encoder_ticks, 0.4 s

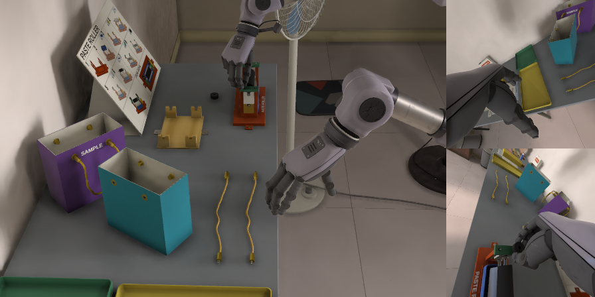R joints -17 41 100 67 -55 -51, 356 -404 132, -1 -1 -100, 69 73 -1, 18, tips 15 29 124, 22 63 125, 5 61 125, -12 43 55, -28 40 51. L joints -12 18 131 12 -81 12, 400 320 287, 0 0 -100, -100 0 0, 96, tips 15 12 123, 26 -105 124, 5 -106 125, -16 -106 122, -40 -102 103. Torso joints 663. Base. Camera 698 1204 1041, -14 -81 -57, -98 19 -3
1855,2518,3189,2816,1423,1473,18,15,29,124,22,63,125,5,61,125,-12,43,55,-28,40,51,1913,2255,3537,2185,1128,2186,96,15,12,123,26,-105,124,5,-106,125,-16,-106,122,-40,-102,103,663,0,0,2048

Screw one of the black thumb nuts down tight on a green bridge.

1771,2359,3267,2238,1535,2204,4,17,49,118,21,53,122,5,51,121,-12,44,55,-28,40,51,1913,2254,3538,2184,1128,2185,96,15,12,123,26,-105,124,5,-106,125,-16,-106,122,-40,-102,103,663,0,0,2048
